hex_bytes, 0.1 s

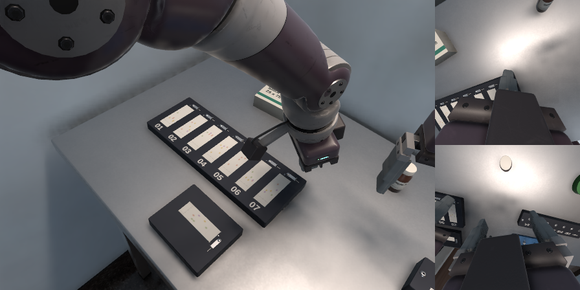R 295 352 230, 0 100 0, 94 0 -34, 94. L 171 415 329, 27 94 20, 22 14 -97, 0. Camera 476, 3 75 66, 100 -3 0

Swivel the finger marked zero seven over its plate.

800800800800800800000800800800800800800FF7
